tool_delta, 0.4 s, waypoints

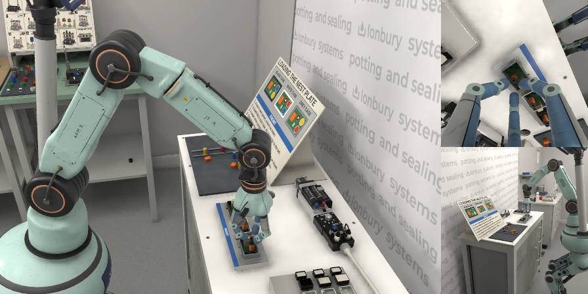R 78 777 816, 1 100 -2, -59 2 81, 21, tips 0 -18 146, 15 9 146, -17 9 147. Base. Camera 845, 0 53 85, 100 0 0

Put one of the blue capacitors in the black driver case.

R410628477498501545501t500499500i501500500m500500500 B500500500
